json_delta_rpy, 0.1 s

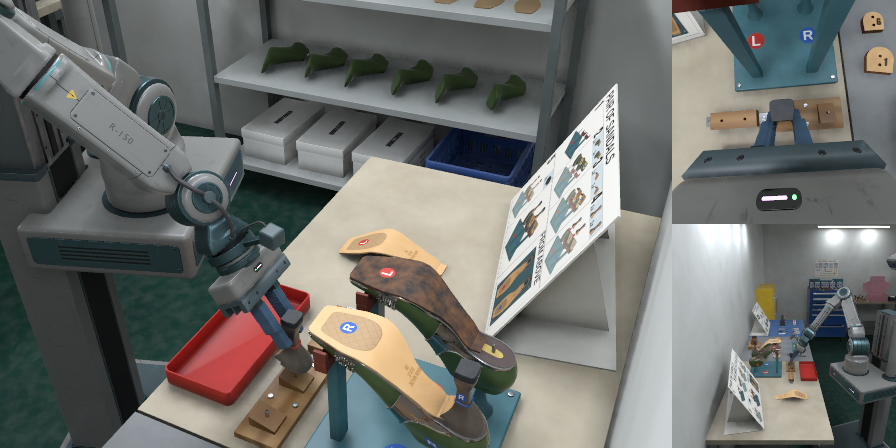R 371 -314 98, 51 -16 -85, -32 -95 -1, 22. Camera 567 -1048 793, -14 81 -56, 99 14 -3

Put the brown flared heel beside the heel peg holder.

{"arm": {"position": {"x": 1.1, "y": -2.6, "z": -6.4}, "rotation": {"roll": -0.2, "pitch": -0.4, "yaw": 0.0}, "grip": 0.00}}
